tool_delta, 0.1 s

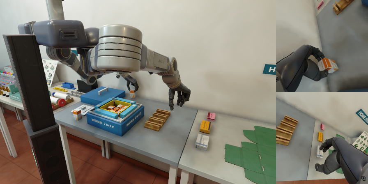R 180 337 688, 0 100 0, 73 0 68, 47, tips 15 16 124, 23 78 125, 7 78 125, -10 40 66, -21 39 59. L -51 506 1342, 4 99 16, -96 0 27, 33, tips 15 -23 124, 24 -71 125, 6 -71 125, -10 -42 56, -22 -42 51. Base. Camera 589, 0 36 93, 100 0 0

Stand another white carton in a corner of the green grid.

R500500500500500500501t500500500i500500500m500500500r500500500l500500500 L513486469500500502486t501489497i499506499m500506498r500500500l500500500 B500500500
